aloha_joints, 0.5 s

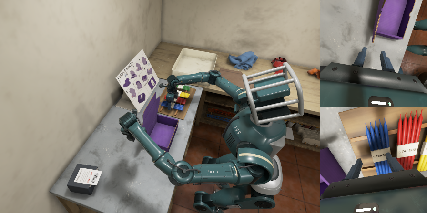R joints 86 45 -81 85 -94 96 -140, 527 -260 833, 0 -1 -100, -1 -100 1, 70. L joints 99 29 -75 55 -77 102 -59, 583 192 974, -2 -32 -95, -100 1 2, 40. Torso joints 250. Base. Camera 297 771 1803, 21 -70 -69, -95 -31 3
[1.721, 0.515, -1.316, 0.967, -1.342, 1.782, -1.036, 0.37, 1.506, 0.784, -1.421, 1.482, -1.634, 1.674, -2.439, 0.64, 0.250, 0.000, 0.000, 0.000]

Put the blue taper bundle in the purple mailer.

[1.722, 0.516, -1.316, 0.969, -1.342, 1.782, -1.035, 0.37, 1.525, 0.823, -1.407, 1.472, -1.618, 1.697, -2.487, 0.64, 0.250, 0.000, 0.000, 0.000]
